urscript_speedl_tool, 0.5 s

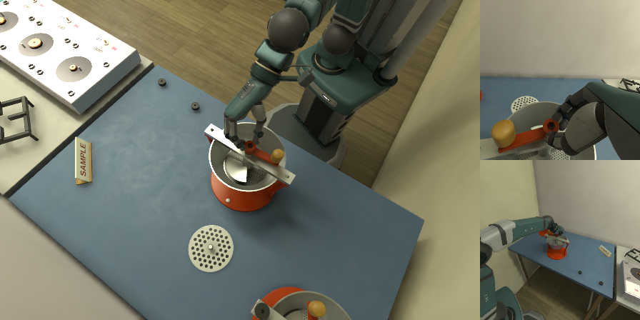R 36 527 294, 18 89 -42, -94 2 -35, 15, tips 15 31 124, 21 64 125, 4 59 124. Camera 741, 3 90 43, 100 -3 0

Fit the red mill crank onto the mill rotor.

speedl(in_tool([-0.005, 0.001, 0.005, -0.01, 0.05, 0.07]), a=5)
rq_move(253)
set_thumb([0.000, 0.000, 0.000])
set_index([0.000, 0.000, 0.000])
set_middle([0.000, 0.000, 0.000])
